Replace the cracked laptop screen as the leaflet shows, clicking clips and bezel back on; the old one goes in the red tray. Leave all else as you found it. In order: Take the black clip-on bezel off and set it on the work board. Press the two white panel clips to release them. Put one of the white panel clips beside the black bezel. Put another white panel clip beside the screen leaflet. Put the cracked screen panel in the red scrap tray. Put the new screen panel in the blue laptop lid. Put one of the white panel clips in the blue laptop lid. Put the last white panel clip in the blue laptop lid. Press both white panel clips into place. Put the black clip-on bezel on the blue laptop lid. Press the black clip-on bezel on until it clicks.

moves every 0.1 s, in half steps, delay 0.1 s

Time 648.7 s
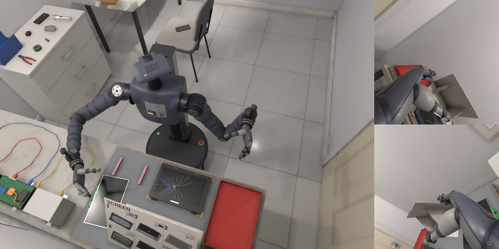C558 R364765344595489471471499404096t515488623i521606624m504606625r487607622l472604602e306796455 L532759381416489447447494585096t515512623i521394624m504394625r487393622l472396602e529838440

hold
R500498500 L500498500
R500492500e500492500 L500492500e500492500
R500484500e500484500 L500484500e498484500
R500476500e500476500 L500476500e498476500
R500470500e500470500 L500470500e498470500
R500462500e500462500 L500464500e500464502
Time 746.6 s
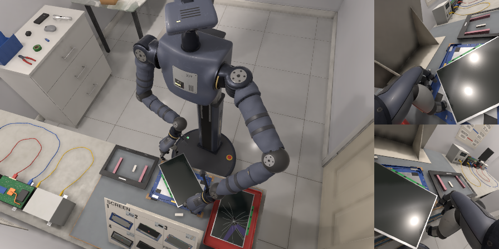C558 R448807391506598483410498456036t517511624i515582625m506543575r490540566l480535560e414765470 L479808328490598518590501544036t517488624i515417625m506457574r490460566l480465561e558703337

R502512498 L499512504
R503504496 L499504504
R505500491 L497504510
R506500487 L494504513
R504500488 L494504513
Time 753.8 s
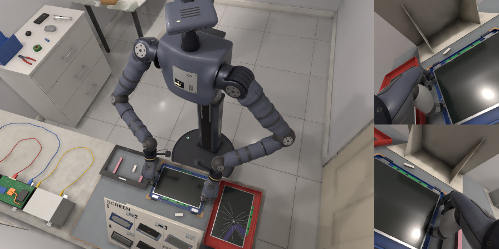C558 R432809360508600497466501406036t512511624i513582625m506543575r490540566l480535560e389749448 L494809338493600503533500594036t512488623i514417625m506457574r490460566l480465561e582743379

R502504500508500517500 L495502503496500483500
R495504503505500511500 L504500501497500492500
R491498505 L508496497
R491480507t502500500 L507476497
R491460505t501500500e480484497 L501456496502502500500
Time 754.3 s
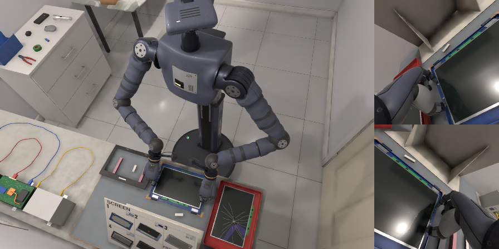C558 R431809361497600501466500406036t516512624i515582625m506543575r490540566l480535560e389749447 L496808338504600499534499594036t517488623i515417625m506457574r490460566l480465561e581744379

R487460506 L491458491500512500500
R480472509 L480474485500522500500
R472486510500500498500 L472488482502528500500
R468494514 L467496477502534500500
R467498516 L465498477502536502500
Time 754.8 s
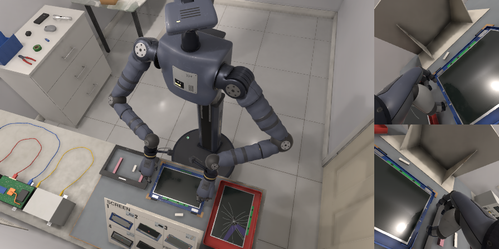C558 R425801363498600501466500406036t517511624i515582625m506543575r490540566l480535560e383745450 L491801334503600499550499587035t518487623i515417625m506457574r490460566l480465561e580739372

R469498516 L465498477500536502500
R469498516 L465498477500536502500
R469498516 L465498477502536500500
R467498516498498498500 L465498477502536500500
R467498516 L465498477502536502500
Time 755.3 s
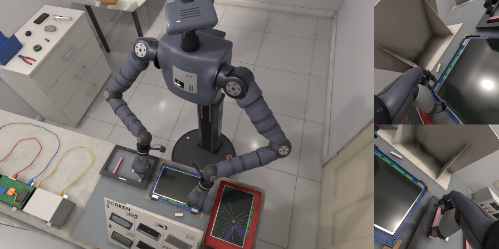C558 R417800368498600501466500406036t517511624i515582625m506543575r490540566l480535560e378742457 L481800328503600499577498564035t518487623i515417625m506457574r490460566l480465561e575736363

R467498516e479482521 L465496477500536502500
R469498516e479480519 L465496477500536502500
R467498516 L467498477502536502500
R468498514500500498500 L467498477502536502500
R469498516 L465498477500536500500
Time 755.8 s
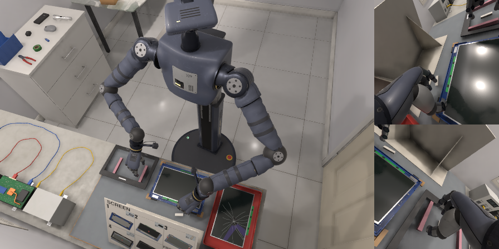C558 R408800372499600501467500406036t517511624i515582625m506543575r490540566l480535560e372737463 L472800321501600500594499534035t518487623i515417625m506457574r490460566l480465561e566732354

R469498516 L465498477500536500500
R467498516 L465498477502536502500
R470500514498500500500 L467500477502534502500e451494479
R478516511 L476516484500526502500
R487530508 L485528490500516500500
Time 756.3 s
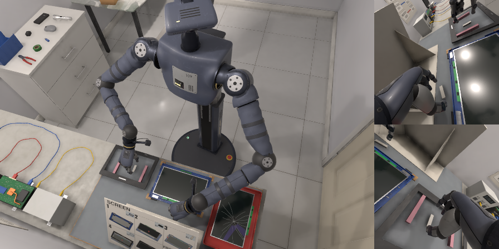C558 R400800376500600500467500406036t517511624i515582625m506543575r490540566l480535560e370734469 L462800315500600500600500502035t518487623i515417625m506457574r490460566l480465561e553731348

R493522503500500498500 L494522497500508500500
R498506500
R500500500
hold
hold
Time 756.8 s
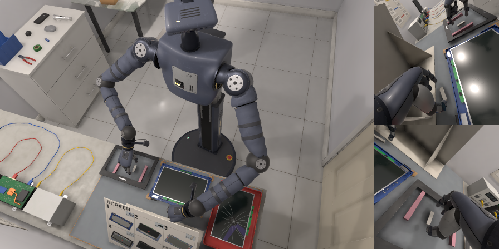C558 R398804376500600500467500406036t517511624i515582625m506543575r490540566l480535560e370734469 L461804314500600500600500497035t518487623i515417625m506457574r490460566l480465561e550732348

hold
hold
R498516502500496500500 L501518496
R496532501500494500500 L503532494
R496532501500496500500 L501532496
R498522502 L500522498
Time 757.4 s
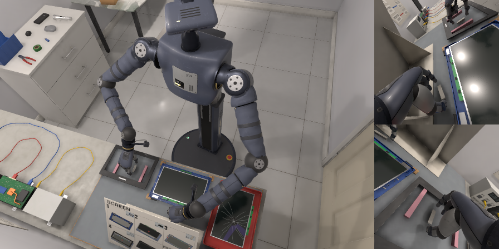C558 R398809376500600500469500405036t517511624i515582625m506543575r490540566l480535560e371736469 L461809313500600500600500497035t518487623i515417625m506457574r490460566l480465561e548735349

R500514502 L500512500
L500506500
R500506500
L500506500
hold
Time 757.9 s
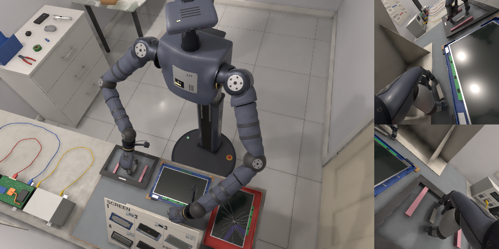C558 R397810377500600500469500405036t517511624i514582625m506543575r490540566l480535560e371736469 L461810313499600500600501497035t518487623i515418625m506457574r490460566l480465561e547735350

hold
Rt499508500i501491500l499504499 Lt497491501i500509500l499496499
Rt499503500i501497500 Lt498496501i501504500
Rt499511499i501489499m500500498r500500498l499503499 Lt498488499i501512499m500500498r500500498l499497498
R500506500t500519497i502482497m500500497r500500497l501501498 Lt499480497i502517497m500500497r500500497l501500497
Rt500522497i502480497m500500497l501500497 Lt500478496i502519497m500500497l501500497
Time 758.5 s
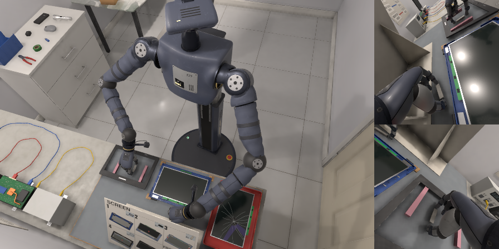C558 R398810377501600500469500405026t515516624i516572624m506544573r490540565l479538559e371736469 L461810313500600500600500497023t516480624i515428624m506456572r490460565l479462558e547735350

Rt501522496i502484497m500500497r500500497 Lt501480496i502516497m500500497r500500497
Rt501521496i501486497m500500497r500500497l501500497 Lm500500497r500500497l501500497
Rt501522496i501485497m500500497r500500497 Lt501480496i502516496m500500497
Ri502485496m500500497r500500497l500500497 Lt501479495m500500497r500500497l500500497
Rt502523495i502484496m500500497r500500497 Lm500500497r500500497
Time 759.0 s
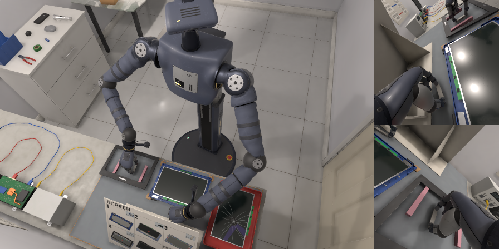C558 R398810377501600500470500405022t515519624i515568625m506544568r490540561l480538554e371736469 L461810313500600500600500497021t516479624i516430625m506456568r490460560l480462554e547735350

Rm500500497l500501498
Rm500500497r500501498 L498506500500502500500m500500497r500499498l500499499
hold
Rm500501498r500501498l500501499
R496500497500500502500 L498502500m500499499r499499499l500499499
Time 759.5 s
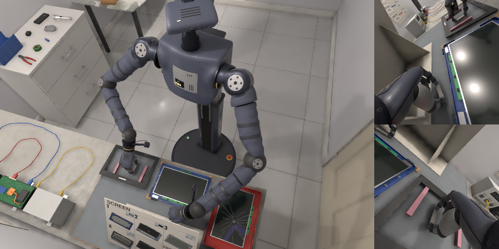C558 R398810377501600500470500405022t515519624i515568625m506544564r490541558l479540552e371736469 L461810313500600500600500497021t516479624i516430625m506456564r491459558l479461552e547735350

R496492497 L498492500
R498476498t501521495m500501499r499501499l500501499 L498476500
R500460500t501519496i502484496e484478500 L500460500i501517496m500499499r500499499l500499499
R500464502t501517496i502486496r499502499l500501500 L502464502
R502482502t501516497i502487497l500501500 L502482500
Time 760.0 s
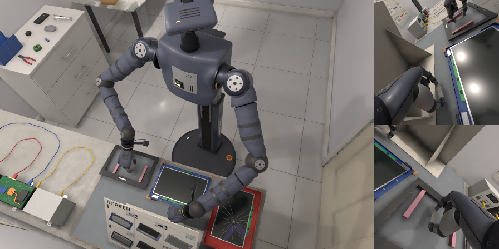C558 R397803377500600500470500405022t515520624i515570625m506545563r490542556l478541551e369733469 L461803313500600500600500497021t516478624i515429625m506455563r490458556l478459551e550733348

Rt501515497 L500496500
Ri502486496
Rt501516497i502485496
R500500500
R502500498t501519496i502482495 L504500503500496500500
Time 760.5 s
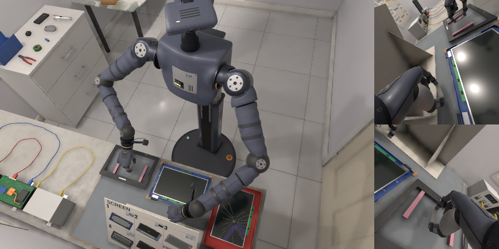C558 R397803377500600500470500405022t515520624i516570625m506545563r490543556l478542551e369733469 L461803313500600500600500496021t516478624i514429625m506455562r490458556l478459551e550732348

R515500492 L515500510500484500500
R528500488 L528500518500472500500
R535498485500502500500t502519496 L535500525500466500500
R535498485 L534500527500464500500
R535500485500502500500 L534500527500464500500t500481496i503519495r500499499l500499500e548496517
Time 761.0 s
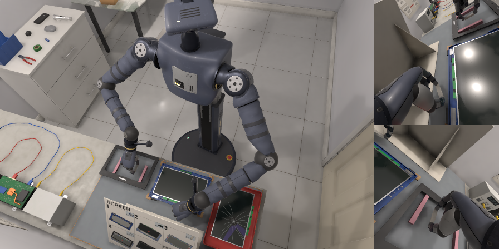C558 R404802373500600500469500405022t515520624i515570625m506545563r490543556l478542551e372736465 L468803318500600500598500522021t516478624i514429625m506455562r490458556l478459551e562732352

R533500484 L533500525500464500500
R533500484500502500500t501518496i502483495 L533500525502464500500
R533500484 L533498525502464500500
R535498485500502500500 L535500525500464500500t502482496i503518496
R535498485 L533500525500464500500
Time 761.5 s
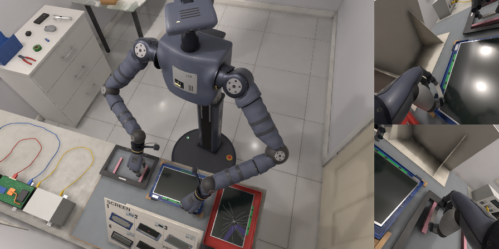C558 R413802369500600500467500406022t515520624i514570625m506545563r490543556l478542551e377741459 L477803325500600500585500553021t515478624i515429625m506455562r490457556l478458551e573733359

R533500484500502500500e518510474 L533500525500464500500
R533500483e518508474 L533500525500464498500
R533498483e520512475 L533500525500464498500t502484496i502516496
R533500484500502500500e520514477 L533500523500464500500
R533500484e522512477 L533500523500464500500
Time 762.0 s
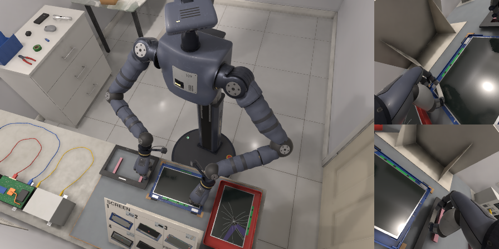C558 R422802364500600500466500406022t515520624i514570625m506545563r490543556l478542551e382745452 L487802332500600500562500579021t516478624i516428625m506455562r490457556l478458551e579737368

R535498485498502500500e522512477 L533500525500464500500t501483496i501517495
R532500486 L533502525500464500500t501482496i502518495
R528504486500502500500 L531504523500468498500
R522516491 L520516515500478498500t501481495
R511528495 L509528509500490498500i502518495
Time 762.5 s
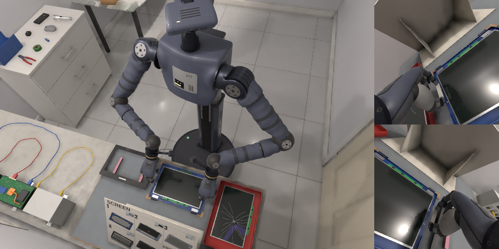C558 R431804361500600500464500407022t515520624i514570625m506545563r490543556l478542551e388748447 L495804338500600500536500593021t516478624i516429625m506455562r490457556l478458551e582741376

R502520498 L501522504
L500508502
R500500500 L500500500500500500500
hold
hold
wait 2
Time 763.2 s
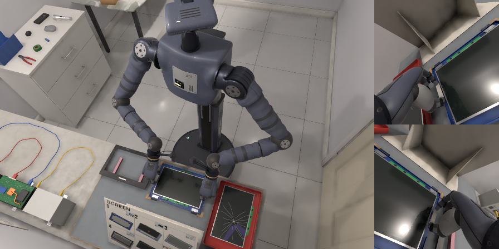C558 R431806360500600500464500407022t515520624i514570625m506545563r490543556l478542551e389749447 L495807338500600501534499594021t516478624i515429625m506455562r490457556l478458551e582742377

R500500500 L502502498498496500500
R500502498500498500500 L502504498498494500500
R500506498t500518496i503483495 L502506500
R500506498 L500506500
R502506500 L498504500
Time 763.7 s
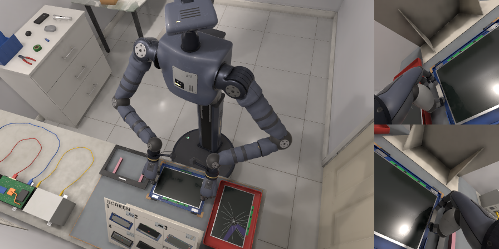C558 R431807360500600500465500406022t514520624i515570625m506545563r490543556l478542551e389749447 L496808338500600500532500595021t516478624i515429625m506455562r490457556l478458551e581743378

R502504500t501519496i503482495 L496502501
R502504500 L498504502
R500504500 L500506500
R500504500
L500502500
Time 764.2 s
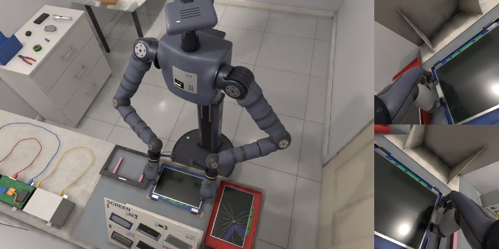C558 R431808360500600500465500406022t514520624i516569625m506545563r490543556l478542551e390749447 L495809338500600500532500595021t515478624i515429625m506455562r490457556l478458551e581743379

Lt502481495
hold
Rt502520496i502481495
hold
hold
Rt501510498i501491498 Lt501491498i501509498
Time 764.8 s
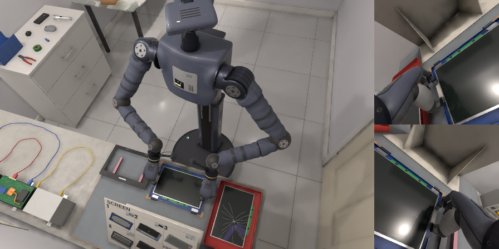C558 R431809360500600500465500406022t514520624i515569625m506545563r490543556l478542551e390749447 L495809338500600500532500595021t515478624i515429625m506455562r490457556l478458551e581743379

Rt500501500i501500500 Lt500499500i500500501
Rt500499500i500502500 L500500500t500501500i500499500
Rt500498500i500503500 Lt500503500i500498500
Rt500497500i500504500 Lt500504500i500497499
Rt501493500i500509500m500499503r500499502l500499501 Lt500509500i500492500m500501503r500501502l500501501
Rt501483499i500519500m500499506r501497503l501497503 Lt501519500i500484500m500501506r500503503l501503503
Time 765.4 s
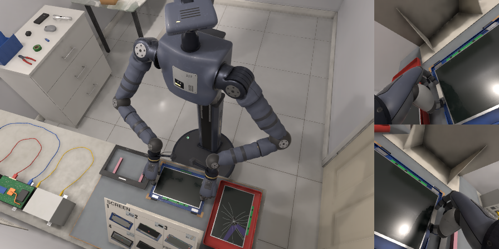C558 R431809360500600500465500406028t513517624i515573625m506545563r490543556l478542551e390749447 L495809338500600500532500595027t515481624i515425625m506455562r490457556l478458551e581743379

Rt502483499i501523499r500499505l500499504 Lt501522499i500485500r500502506l500501504
Rt502486499i501520498m500500506r500499503l500499503 Lt501519499m500500506r500501504l501501503
Rt502492500i500505500m500500505r500500502l500501504 Lt501512499m500500506l501500506
Rt502495500i499496501m500499505r500500502l501499505 Lm500501505r500500502
Rt502498500r500500502 Li500495500r500500502
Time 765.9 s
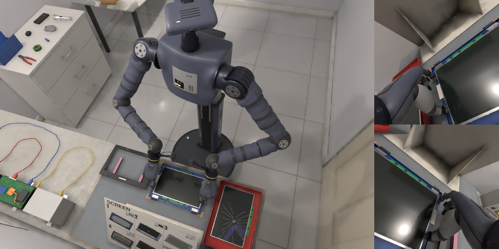C558 R431809360500600500465500406058t514498624i515597624m506544572r490541561l478540556e390749447 L495809337500600500532500595049t515498625i515412625m506456572r490459561l479461557e581743378

Rt502502501i500495501r500500505 Lt501510498r500500502
R500498500t501512501i500489501m500500499r500500502l500500499 Li500494500m500500501r500500502
R500496500t501520501i501482500m500500497r500500498l501500497 L502498502i500493499r500500502
R500492500500500500500t501522500i501481500r500500497 L502494502i500492499r500500502
R500486500t501512500i500492500m500500497r500500497l501501497 L500488502e503490492
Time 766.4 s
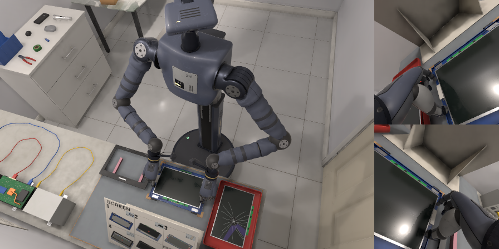C558 R431808360500600500465500406035t514511625i515579626m506543572r490541563l479539557e389749447 L495808338500600500532500595050t515499624i515411626m506457574r490460565l479460559e581743378

R500480500t500495500i499509500m500500503r500500502l500500502 L500480502t500503500i500497500
R500484500t500483500i499519500r500499503l500500502 L500482500t500494501i500502500
R500492502l500499503 L500492500t499492501i500504500
Rr500500502l500500502 Lt500493501i500503500
hold
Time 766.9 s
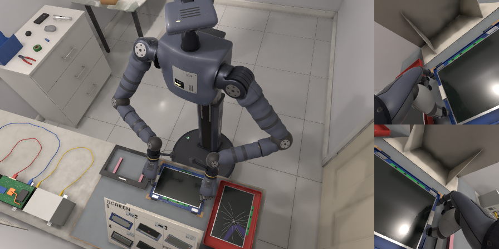C558 R431805360500600500465500406049t515503625i515591626m506543574r490540565l479539559e389748446 L495805338500600500532500595053t515501624i515408625m506457574r490460566l479460559e582741377

Lt500498500
R501500506504500501500t500504500i500494500 L503498507502500498500t500495500i500506500
R504496517508500501500t500500499i500501500 L508496515505500495500
R506494525510498501500t500514500i501488500m500500499r500500499l500500499 L511494522507502491500t500495500i500506500
R506494527512498502500t500502500i500499500m500501500r500500501l501500500 L510494526507502491500t500495500i500504500
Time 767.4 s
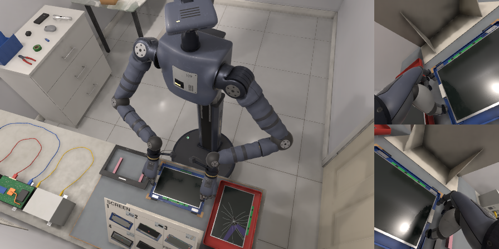C558 R432804363500600504465503406048t515504624i515590626m506543574r490540566l479539560e388748447 L496804340503600502532497595044t515494624i515413625m506457574r490460566l479460559e582741377

R506494527514500502500t500505500i500498499m500500501 L511492524507500491500t499500500i500502500
R504494527514500502500t500504500i500497500m500500501r500500501 L511494524510500489500t500491500i500510500m500500499r500500499l500500499
R503494521510500503500t501525497i502475497m500500498r500500498l500500498e495494495 L508496517t500498500i500501500m500499500r500500501l500501500
R501498510t500501500i500498500m500500499r500500499l499500500 L503498508503500496500t500492500i500507500m500500499r500500499
Rt500494500 L502498502502500498500t500502500i500496500m500500501r500500501
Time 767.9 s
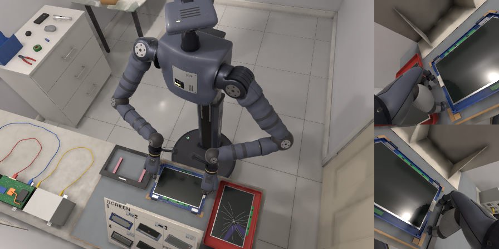C558 R433802369497599514466512407020t516522624i516572625m506544573r490540565l479539559e388747446 L499803346510599508532489594035t515488624i515420625m506456574r490460566l479461559e582741376

Rm500500501r500500501l500500501
Li500495500
Ll501501501
Ll502504501
hold
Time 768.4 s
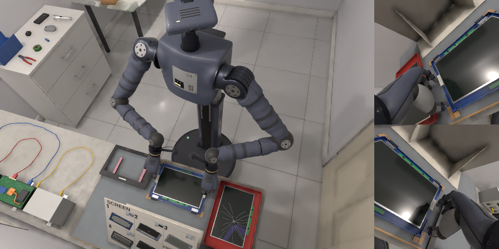C558 R433803370497599514466512407038t515510624i515583626m506544574r490540566l479539559e388747446 L499803346511599509532488594038t515489625i515417625m506456575r490460566l479463560e582741376

hold
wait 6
Rl502495501
hold
hold
Rl501499500
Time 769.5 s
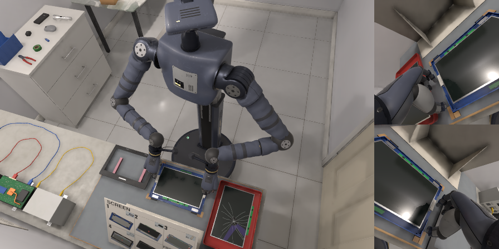C558 R433803370497599514466512407038t515510624i515583626m506544574r490540566l480534561e388747446 L499803346511599509532488594038t515490625i515417625m506456575r490460566l480465561e582741376

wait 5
R500508500 L500510500
R502516500 L500516500
R504516501 L496516501
R506510499 L493510503
R508508497 L493508503
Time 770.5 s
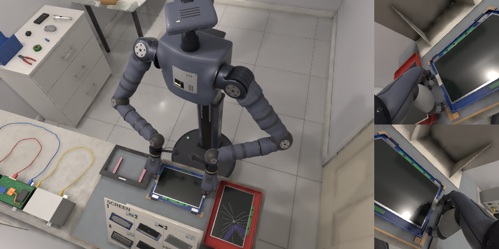C558 R433805369497599514465512407038t515510624i515583625m506544574r490540566l480534561e389748446 L499805346511599509532488594038t515490625i515417625m506456575r490460566l480465561e581742377

R508512497 L493512505
R508516499 L493516505
R508520499502498498500 L493520505
R508526499 L493524505
R508528499 L493528505
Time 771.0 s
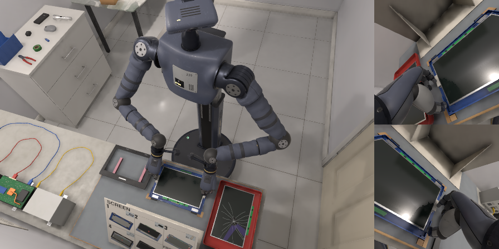C558 R435806369496599512465509407037t515510624i513581625m506544574r490540566l480534561e390749446 L498806346510599507531490595037t515490625i513418625m506456575r490460566l480465561e580743378

R508528499 L495528505
R508526501 L497526504
R499508504 L506508501
R491490505509496495500 L514490498508504499500
R488478498503492496500 L511478492502508500500
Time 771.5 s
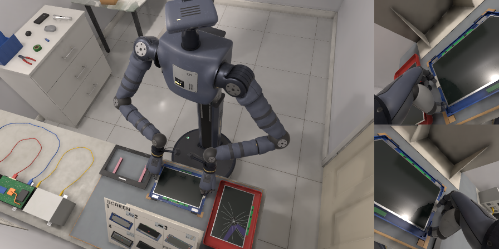C558 R435806369497599512465510407038t515510624i514583625m506544574r490540566l480534561e389749447 L498806347510599507532490594038t515490625i514417625m506456575r490460566l480465561e581742378

R493472493492488497500 L503472492495512505500
R495478493484482500500 L497478492488516510500
R495488489480478499500e475484517 L494488489486520514500
R496494485478478499500e475486519 L494494485484522514500
R495496481478478499500 L494496483484524514500
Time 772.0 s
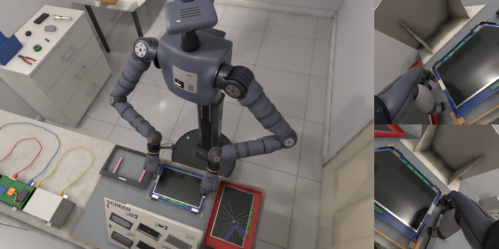C558 R433801366497600499480499402038t515510624i515583625m506544574r490540566l480534561e383745450 L498801343502600497545502589038t515490625i515417625m506456575r490460566l480465561e588736377

R494496483478478499500 L494496483484524516500
R494496485478478499500 L494496485484522516500
R494496487478478499500 L496496485484522516500e518478501
R494496487478480499500 L496496487484520514500e516482502
R495498491486488498500 L497498492491512509500
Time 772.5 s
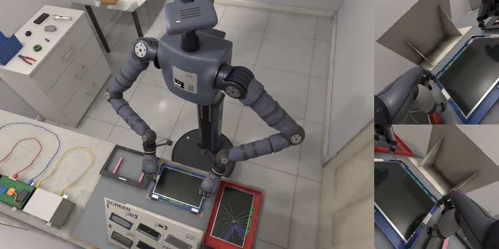C558 R431799361499598478501478402038t515510624i515583625m506544574r490540566l480534561e379743456 L496800338486597483562522575038t515490625i515417625m506456575r490460566l480465561e593730378

hold
hold
R500500500500500500500
hold
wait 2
R459500518502506500500 L463500517502494498500
